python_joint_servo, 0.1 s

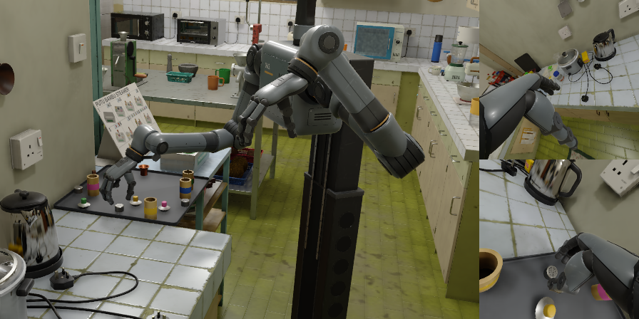R joints 6 13 -16 97 8 -61 11, 574 -202 50, 0 0 -100, 99 17 0, 44, tips 17 17 123, 26 77 125, 6 77 124, -13 40 67. L joints -13 63 55 131 81 -102 16, 381 471 458, 0 0 -100, -100 0 0, 96, tips 17 13 122, 29 -106 123, 6 -107 125, -18 -107 121. Torso joints 799. Base. Camera 879 1476 791, -38 -87 -33, -92 38 5
right.servo_j([0.096, 0.235, -0.279, 1.692, 0.141, -1.072, 0.185])
right.gripper.move(0.044)
right.move_thumb(0.017, 0.017, 0.123)
right.move_index(0.026, 0.077, 0.125)
right.move_middle(0.006, 0.077, 0.124)
right.move_ring(-0.013, 0.040, 0.067)
left.servo_j([-0.235, 1.107, 0.968, 2.282, 1.420, -1.777, 0.277])
left.gripper.move(0.096)
left.move_thumb(0.017, 0.013, 0.122)
left.move_index(0.029, -0.106, 0.123)
left.move_middle(0.006, -0.107, 0.125)
left.move_ring(-0.018, -0.107, 0.121)
torso.move(0.799)
base.move(0.000, 0.000, 0.000)

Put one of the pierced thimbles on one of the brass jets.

right.servo_j([0.096, 0.236, -0.280, 1.682, 0.145, -1.061, 0.180])
right.gripper.move(0.042)
right.move_thumb(0.017, 0.019, 0.123)
right.move_index(0.026, 0.075, 0.125)
right.move_middle(0.006, 0.075, 0.124)
